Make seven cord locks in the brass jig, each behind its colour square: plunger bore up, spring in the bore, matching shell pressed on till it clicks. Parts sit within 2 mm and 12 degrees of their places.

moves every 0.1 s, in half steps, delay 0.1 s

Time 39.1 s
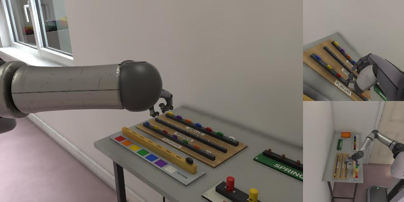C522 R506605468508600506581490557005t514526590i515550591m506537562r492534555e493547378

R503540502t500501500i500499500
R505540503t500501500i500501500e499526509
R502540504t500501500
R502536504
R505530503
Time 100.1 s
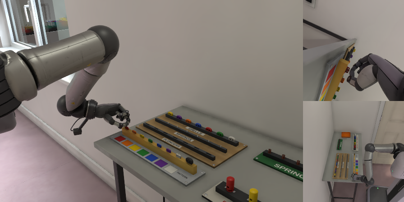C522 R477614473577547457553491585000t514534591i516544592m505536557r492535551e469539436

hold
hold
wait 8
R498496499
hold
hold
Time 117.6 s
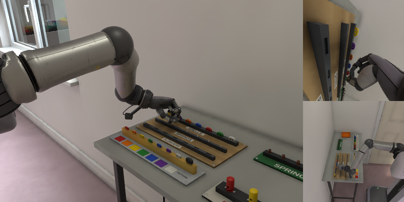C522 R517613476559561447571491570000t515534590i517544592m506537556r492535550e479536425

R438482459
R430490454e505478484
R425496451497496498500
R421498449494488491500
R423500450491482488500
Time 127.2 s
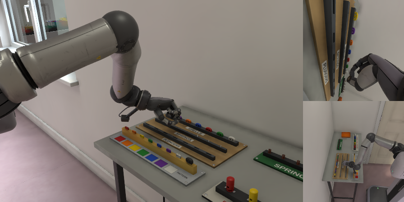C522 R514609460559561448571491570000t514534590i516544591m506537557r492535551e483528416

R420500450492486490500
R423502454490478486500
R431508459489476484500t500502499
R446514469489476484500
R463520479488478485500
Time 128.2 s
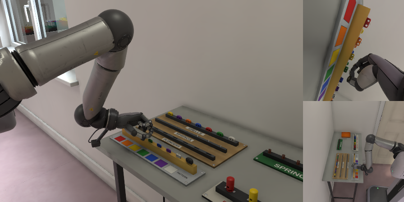C522 R497612450577547457553491584000t514534590i516544591m506537557r492535551e480529422

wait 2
R500502500
R500504500
R498506499
hold
R497502501
hold
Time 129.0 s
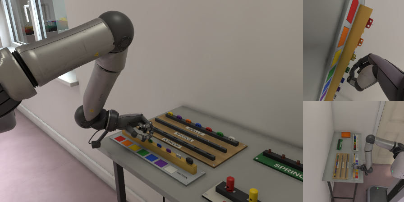C522 R497614450577547457553491584000t514534590i516544591m506537557r492535551e480530422

hold
R500500500
hold
hold
R497498501
R497496501
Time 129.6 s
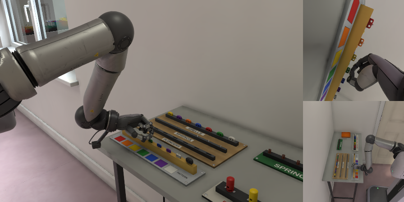C522 R497614450577547457553491584000t514534590i516544591m506537557r492535551e480530422

hold
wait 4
R498500499
Ri500499499
Rt500501500i500499500
R499500502t500499500i500501500
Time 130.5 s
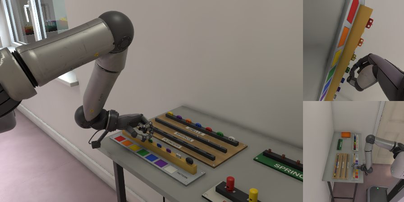C522 R497614450577547457553491584000t514534590i516544592m506537557r492535551e480530422

Rt500497500i500502500
Ri500503500
Rt500498500i499503500m500500502r500500502
R498498499m500500503r500499503
R498494499m500500504r500499504
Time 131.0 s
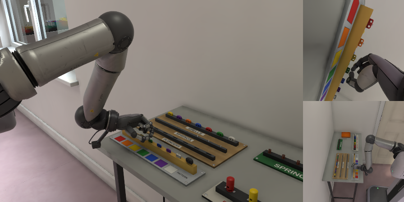C522 R497614450577547457553491584000t514531590i515548591m506537559r492534552e480530422

R502486501
R516478505502508504500
R534474509508516510500m499500501
R556476516510522514500e519484458
R571482518511524516500
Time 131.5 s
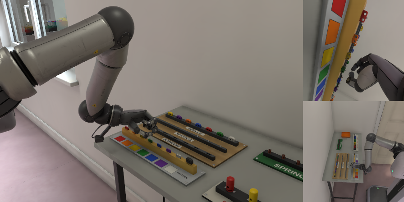C522 R502610451572552453559490580000t514531590i515548592m505536562r492534555e481526418

R584488524511526516500m500500501
R593492525510524514500
R596496527508516510500
R595500526
R588506524
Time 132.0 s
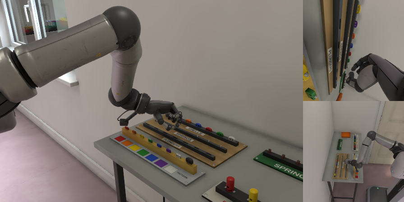C522 R523609457558561447572492569000t514531590i515548592m505536562r492534555e484527412

R578514523
R559528518
R540538511e506544509
R520530505
R508516503
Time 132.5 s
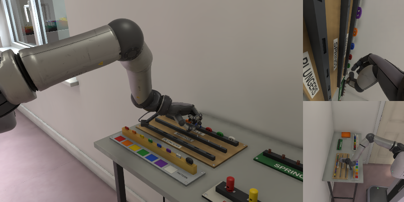C522 R534615460559561447571492569000t514531590i515548592m505536562r492534555e485535414

hold
hold
hold
R497506501
R497514501
R497518501
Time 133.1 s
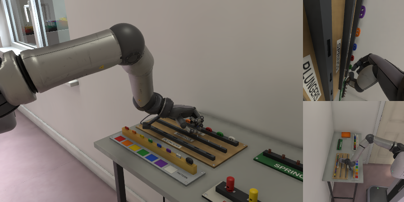C522 R534616460559561447571492570000t514531590i515548592m505536562r492534555e485536415

R498514499
R498508499
R497504501
R497502501
hold
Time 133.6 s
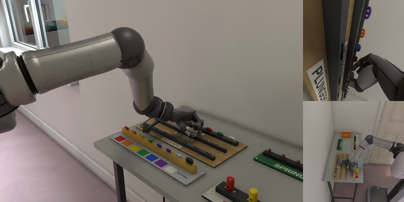C522 R534619460559561447571492570000t514531590i515548592m505536562r492534555e485538415

hold
Rt500504500i500495500
hold
Rt500504500
Rt500504500i500497499
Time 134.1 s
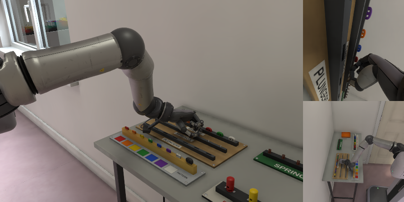C522 R534619460559561447571492570000t514534590i516545592m505536562r492534555e485538415

Rt501501499m500500499
Rt501502498i501497498m500500497r500500498
Rt501503498i501496498
Rm500500497r500500497
Rm500500497
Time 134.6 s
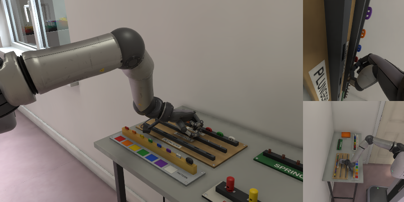C522 R534619460559561447571492570000t515534590i516544592m505536559r492534553e485538415

hold
Rm500500498r500501498
R497496501
R497492501
R497486501
R498478499
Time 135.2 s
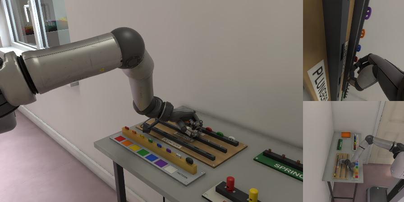C522 R534619460559561447571492570000t515534591i516544592m505536557r492535550e485537415

R498472499
R492464495
R477460488
R460460477
R445470471
